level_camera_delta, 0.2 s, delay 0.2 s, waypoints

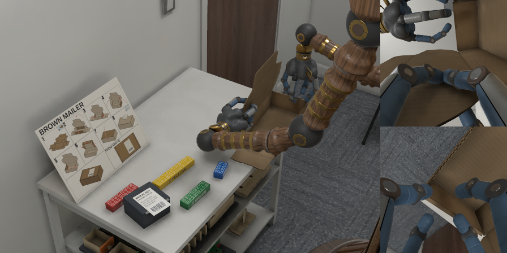R 436 1337 1985, 0 100 0, -81 0 58, 54, tips 0 -36 179, 37 0 179, 0 37 179, -37 0 179. L 226 1314 1861, 62 4 78, 45 80 -40, 6, tips 0 10 177, 12 -1 175, -1 -15 176, -14 -1 176. Base. Camera 1445, -1 60 80, 100 1 0

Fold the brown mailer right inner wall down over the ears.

R488501527500487500470t500509496i486500494m500486494r514500494 L500502501499499499494t500492495i495500496m506505498r504508498 B500500500
